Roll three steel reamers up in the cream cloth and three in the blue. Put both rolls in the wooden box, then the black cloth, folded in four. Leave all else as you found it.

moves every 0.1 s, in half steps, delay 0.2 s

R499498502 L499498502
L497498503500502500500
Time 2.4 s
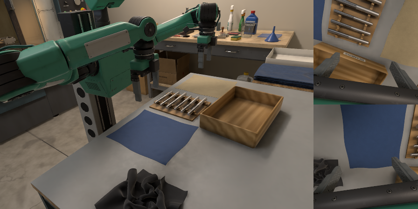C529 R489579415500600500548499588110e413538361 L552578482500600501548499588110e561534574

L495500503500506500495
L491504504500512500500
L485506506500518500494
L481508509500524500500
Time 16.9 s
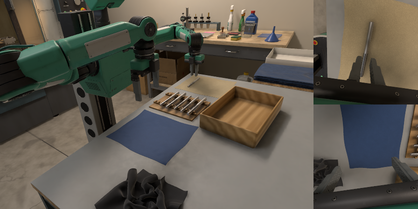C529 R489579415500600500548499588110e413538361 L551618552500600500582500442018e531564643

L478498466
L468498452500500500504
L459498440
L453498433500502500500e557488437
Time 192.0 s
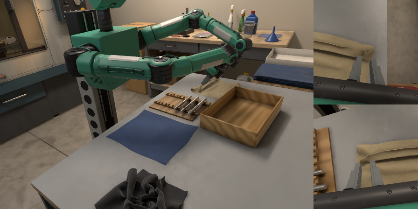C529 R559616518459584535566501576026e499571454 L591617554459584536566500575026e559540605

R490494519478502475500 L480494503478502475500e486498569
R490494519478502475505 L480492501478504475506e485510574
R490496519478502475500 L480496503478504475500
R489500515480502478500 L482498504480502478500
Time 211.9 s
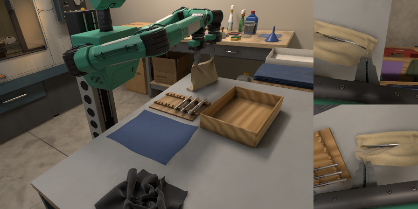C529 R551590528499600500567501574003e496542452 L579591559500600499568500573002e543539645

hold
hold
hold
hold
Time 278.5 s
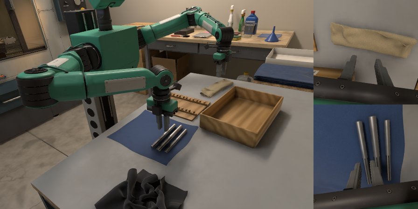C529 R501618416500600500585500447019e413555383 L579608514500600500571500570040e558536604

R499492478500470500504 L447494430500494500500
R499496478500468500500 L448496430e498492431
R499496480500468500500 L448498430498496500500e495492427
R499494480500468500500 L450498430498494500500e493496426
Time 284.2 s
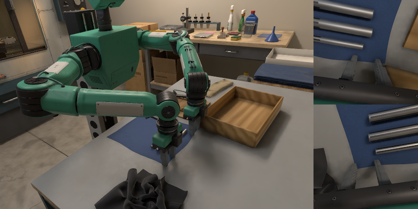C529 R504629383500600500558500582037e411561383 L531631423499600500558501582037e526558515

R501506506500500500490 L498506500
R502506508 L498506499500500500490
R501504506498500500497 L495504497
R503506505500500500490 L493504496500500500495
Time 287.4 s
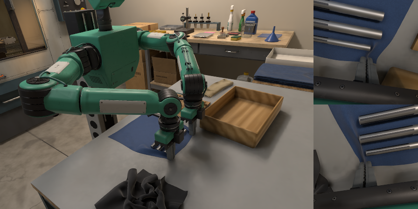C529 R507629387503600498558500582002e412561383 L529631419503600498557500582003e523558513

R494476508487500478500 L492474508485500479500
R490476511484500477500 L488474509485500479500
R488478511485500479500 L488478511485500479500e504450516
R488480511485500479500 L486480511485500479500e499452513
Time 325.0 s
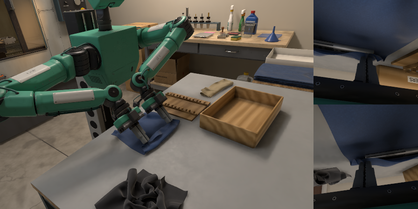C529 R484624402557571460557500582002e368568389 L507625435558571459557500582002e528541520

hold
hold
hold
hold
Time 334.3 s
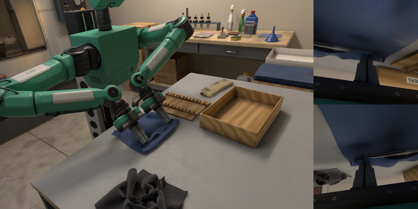C529 R484624403557571460557500582002e368568389 L505625436558571459557500582002e529545520

R493504506500500500510 L493504506498500500510
R495502503500500500507 L497500503498500500507
R499498502 L499498502500500500500
hold
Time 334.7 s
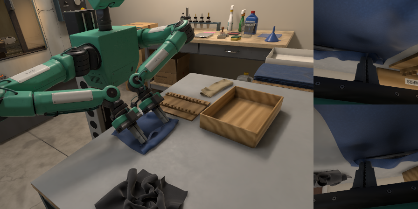C529 R482625404558571460557500582012e367568389 L503626437557571459557501582011e530547520

R501496504500500500508 L499496504500500500508
R497494505 L497494505
R495492505500500502500 L495492505500500502500
hold
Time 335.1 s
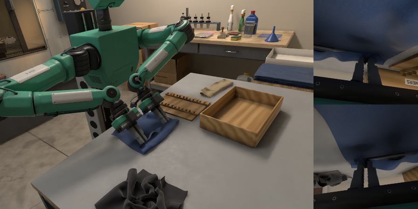C529 R482625404558571460557500582017e367568389 L503626437557571459557501582017e530546520

R499496502
hold
hold
hold
hold
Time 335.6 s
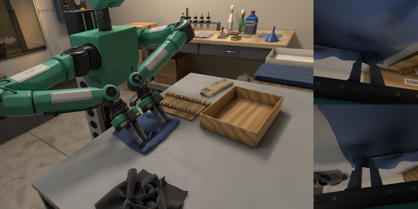C529 R481624404557572460557501582017e366568389 L503626437557572459557501582017e530546521

R492488508503500503506 L492486508503500503506
R485478514506500509510 L485476514506500509510
R477476518510500514500 L480476519509500512500
R474482521512500516500 L478484522512500516500
R471490523513500520500 L475490524515500519500
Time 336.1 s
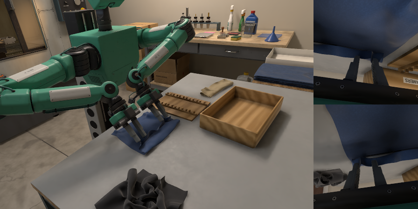C529 R478621407551578464557500582027e365567390 L500622440552577463557500582027e531545522

R467496526516500523505 L473496527516500523504
R465498527516500525500 L474500529516500525500e515510513
R465498527516500523500 L472500531516500525503
R463498527516500523500 L472498531516500523500
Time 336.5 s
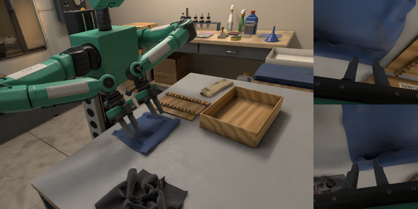C529 R472620411539588472557500582032e364566390 L495621445539588472557500582031e535546525

R463498527516502525504 L472500531516502523500
R465498527516502525500 L474500531516502523500
R466498529518500524500 L474498531518500524504
R464498529518500523500 L472498529518500524500
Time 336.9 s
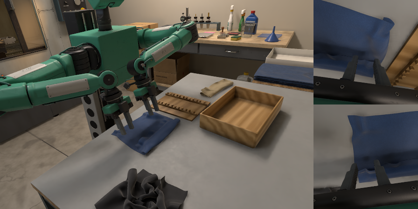C529 R464620417523596483558501582036e366565390 L489621451523596483558501582034e538550528

R463498527516500523504 L472498529516500523500
R463498527514500523500 L472498531515500521500
R467500526513500520500 L474500529515500519500e505518503
R469504524510500514500 L475504526509500512500e502512501
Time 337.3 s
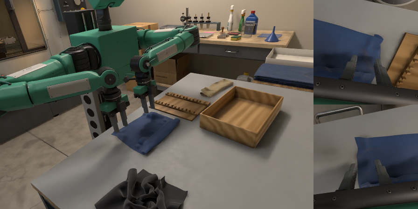C529 R455620423504600496557500582040e367565389 L482621458505600496558500582038e540555530

R472506521506500507500 L476508522504500507500e500512498
R479504515 L481506517
R486504511 L488504511
hold
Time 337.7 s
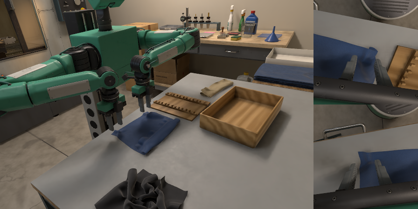C529 R450621427500600500557500582040e365565390 L478623462500600499558501582038e541557530

hold
hold
hold
R499500504 L500500508
R500504508500500500497 L503504514500500500497
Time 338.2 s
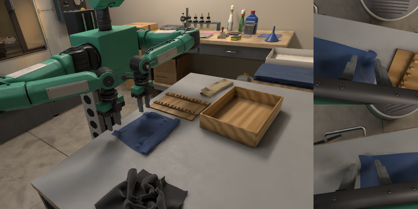C529 R450622427500600500557500582040e364566390 L478623462500600500558501582038e541557530

R503510514 L507512521
R504514516 L507516523
R501520512 L507520519
R499522506 L503522512
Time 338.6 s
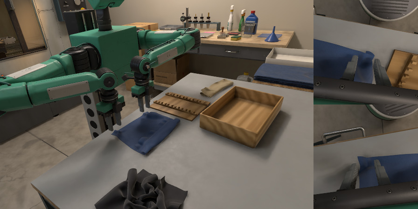C529 R450624429500600500557500582037e366566389 L479625465500600500558501582035e543558533

R499518504 L499520504
R500512502 L499514502
hold
R499500502 L500500502
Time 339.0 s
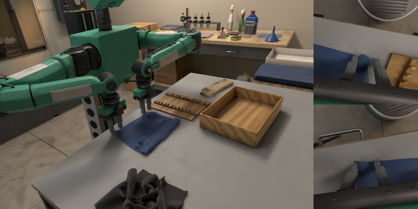C529 R451628430500600500557500582037e367567389 L479629466500600500558501582035e544561533

hold
hold
hold
R500500502 L499500502
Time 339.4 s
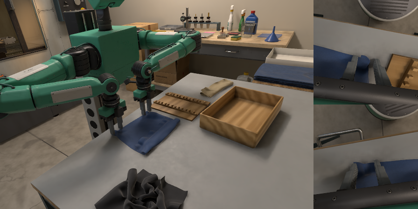C529 R450629430500600500557500582037e367567389 L480630466500600500558501582035e544561533

R500502502 L499504502
R499504502 L499506502
R499504502 L500504502
R499504502 L500504502
R499504502500500502490 L499506502500500500494
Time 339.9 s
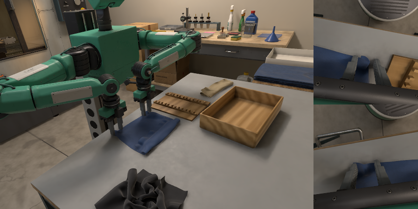C529 R451630430500600500557500582037e367567389 L480631466500600499558501582035e544561533

R501504504500500502490 L498504500
R501504506500500500490 L498504499502500500488
R501504506498500500497 L498504499
R502504508499500502490 L498504499502500500492
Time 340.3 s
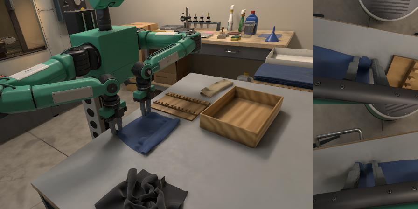C529 R451630430500600500557500582025e367567389 L479631466499600499558501582023e543561533

R504504507500500502500 L495506497
R502504508500500500497 L496504499500500500495
R502504508 L495504497
R502504508500500502495 L496506499502500500496
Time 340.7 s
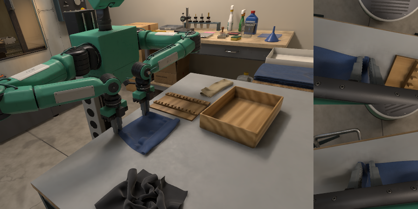C529 R452630431500600500557500582014e369567388 L478631465499600499558501582011e542562531

R502504508 L495504497
R502504508 L498504499
R504504507 L498506499500500500495
R504504507 L496504499
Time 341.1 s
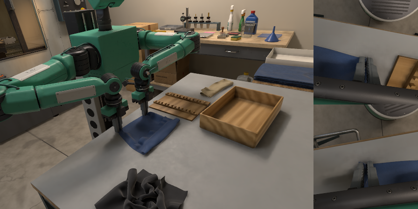C529 R452630432500600500557500582008e371567388 L478631464500600500558500582006e542562530

hold
R499504504 L499504502
hold
L499506502
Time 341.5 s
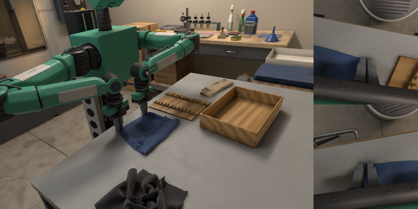C529 R453630433500600500557500582008e372568387 L477631463500600500558500582003e541562530

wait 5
R500498502500500500500
hold
R499500502500500500495
hold
hold
hold
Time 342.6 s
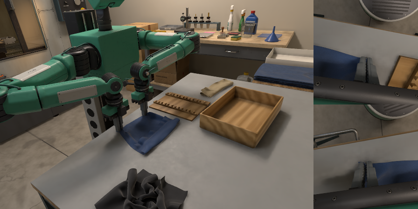C529 R453630433500600500557500582002e372568387 L477631463500600500558500582003e541562530

R500500502500500500504
hold
R500498502500500500495
hold
hold
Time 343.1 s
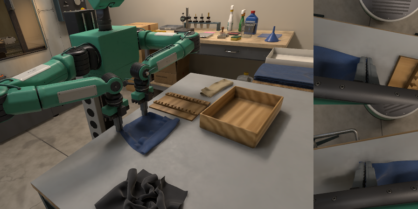C529 R453630433500600500557500582003e372568387 L477631463500600500558500582003e541562530

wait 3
R499500502 L499502502
R499498502 L499498502
R500488500 L500490500
R501480498 L501478498
R508470492 L504466493
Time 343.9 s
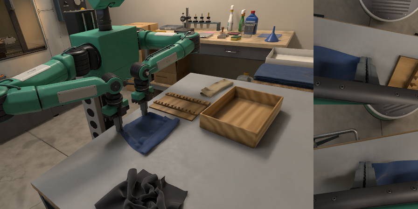C529 R453629432500600500557500582002e372567387 L478630463500600500558500582003e541561530

R515462486 L511460487500500498500
R523458476 L518458481
R530462470 L525460476
R537466465 L534464469
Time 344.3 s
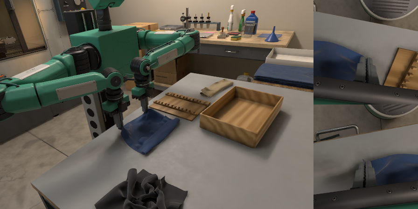C529 R456621429500600500557500582002e373566387 L480623460500600500557500582003e541558530

R543470463 L539470464
R548474460 L545476463
R550480457 L547480462e495492495
R552488459 L549486464e495494495
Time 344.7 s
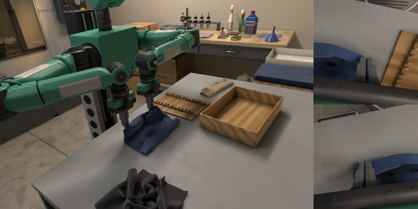C529 R465615420500600501557500582002e379565385 L488616452500600500558500582003e540555529

R554494460 L551492463e494502493
R556498460 L551498465e494506493
R556500460e546496493 L551500465e491506490
R557504462 L551502465e488508484
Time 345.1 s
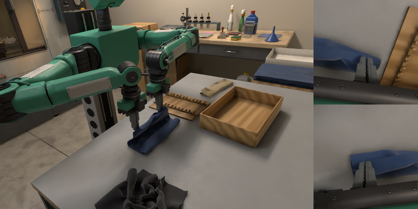C529 R477614411499600501557500582002e388565383 L499614444500600500558500582003e539555528

R557506462 L550506468e488510484
R553510465 L548510468
R549512466 L548512468
R547514466 L546516470
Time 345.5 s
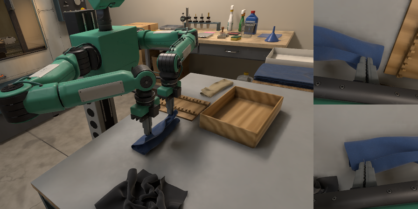C529 R489615403499600501557500582002e398565382 L510616436500600500558500582003e537557525

R544516469 L543516473
R541518474 L540518476
R536520477 L534518478
R530520480 L530520480
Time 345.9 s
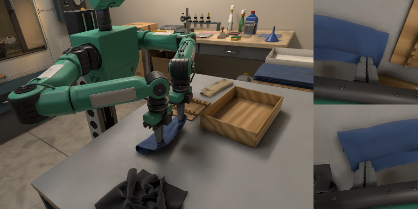C529 R499619396500600501557500582002e407567382 L520620429500600500558500582003e534561522

R526520481 L527520483
R522520487 L522522489
R516520490 L517520492
R513518493 L513518493
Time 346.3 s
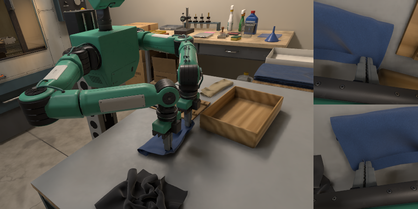C529 R505624391500600501557500582002e412569383 L526625425500600500558500582003e531564518

R509514496 L509516494
R505510497 L505512497
R504506499 L504506499e489498490
Le493500496
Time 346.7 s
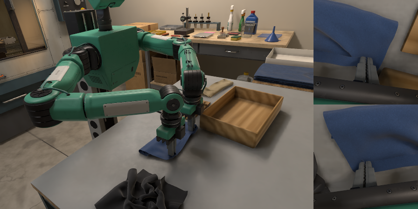C529 R508628390500600500557500582002e414570383 L528629423500600500558500582003e529567517

hold
hold
hold
R499498502500500500510 L499498504500500500510
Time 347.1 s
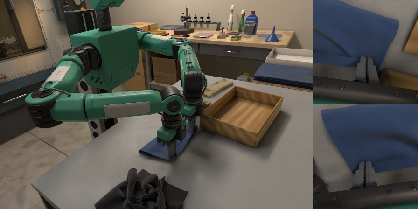C529 R508628389500600500557500582002e414570383 L529629423500600500558500582003e529566517

R499498502500500500504 L499498504500500500504
R499498502500500500507 L499498502500500500505
L499498502
hold
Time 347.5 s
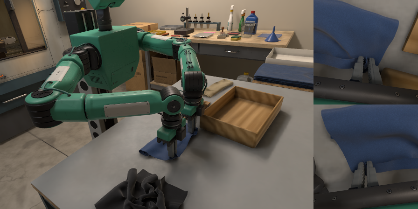C529 R508628389500600501557500582009e414570383 L529629423500600500558500582005e528566517

hold
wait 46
R500496502500500500505 L500496502500500500505
R500492502 L500492502
R502484501500500500503 L500486502500500500506
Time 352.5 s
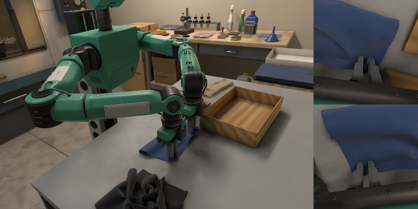C529 R508628389500600501557500582016e414570383 L529629423500600500558500582013e528566516

R502476501 L500478502
R500470502 L500472502
R491472506 L493474506
R482480512 L484482512
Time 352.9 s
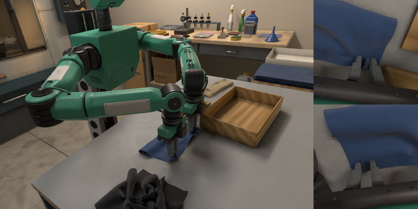C529 R508624389500600501557499582019e415569383 L529625423500600500558500582019e528564516

R472488519e477490497 L476488518
R464492523 L473492523e513488513
R470494520 L476494520e511494512
R481496515e485502499 L480496513e503498505
